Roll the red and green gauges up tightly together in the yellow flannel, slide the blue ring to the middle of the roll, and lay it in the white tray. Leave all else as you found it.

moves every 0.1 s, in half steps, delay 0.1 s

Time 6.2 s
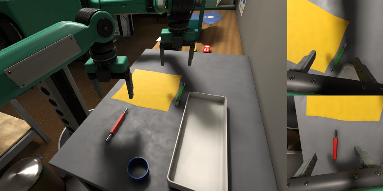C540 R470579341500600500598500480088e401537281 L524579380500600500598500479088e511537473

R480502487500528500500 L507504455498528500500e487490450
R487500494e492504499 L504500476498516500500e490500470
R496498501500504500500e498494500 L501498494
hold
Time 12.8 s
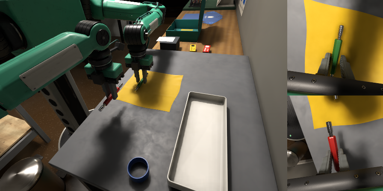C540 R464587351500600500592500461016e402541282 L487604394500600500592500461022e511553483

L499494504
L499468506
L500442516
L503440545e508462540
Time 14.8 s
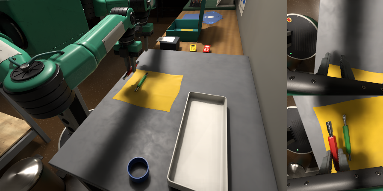C540 R479589397500600500592500460016e441543312 L491587442500600500592500461025e502542533

hold
hold
hold
L498500498
R496498497
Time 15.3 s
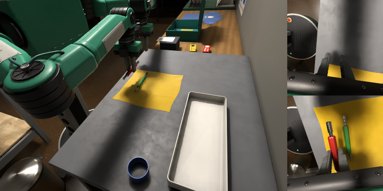C540 R479589397500600500592500460016e441543312 L491587442500600500592500461025e502542533

L496498497
hold
hold
hold
R502518502
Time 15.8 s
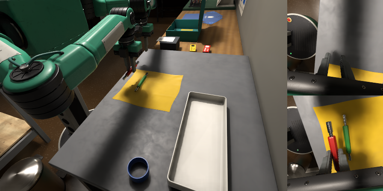C540 R479589397500600500592500460016e441543311 L491587441500600500592500461025e502542532

R505540507
R507550507
R503548505
R500538502
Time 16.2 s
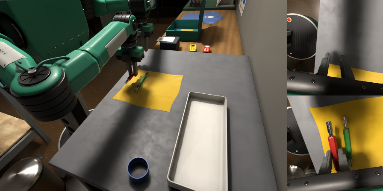C540 R480596398500600500592500460016e441547313 L491587441500600500592500461025e502542532

R498528500500500500515
R498514500500500500506
R498502500
hold
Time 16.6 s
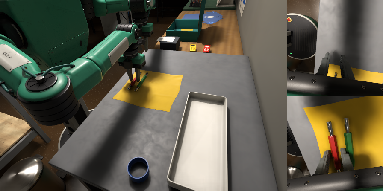C540 R480603398500600500592500460022e441551313 L491587441500600500592500461025e502542532

R496494497 L496500497
R496474497 L487504482
R493454493 L475510462500500500503
R474452474500500500503 L468514447
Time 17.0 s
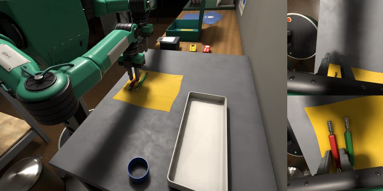C540 R480601398500600500592500460022e441550313 L490587440500600500592500461025e503542531

R450464454500500500505 L463518438
R438480442 L459520435
R436492442 L461518438
R445498451 L466514446e512510431
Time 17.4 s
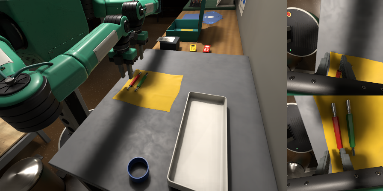C540 R470593387500600500592500460027e430546301 L482592425500600500592500461028e509547511

R457498463 L474512460e508502447
R475498480 L487506480e504500474
L495500495e501504494
hold
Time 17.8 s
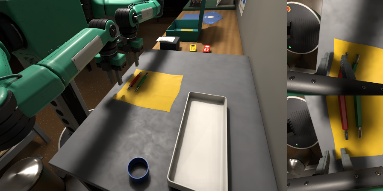C540 R463593381500600500592500460027e425546296 L477594418500600500592500461028e511547504

hold
hold
hold
R496518497499500496500 L496516497498500498500
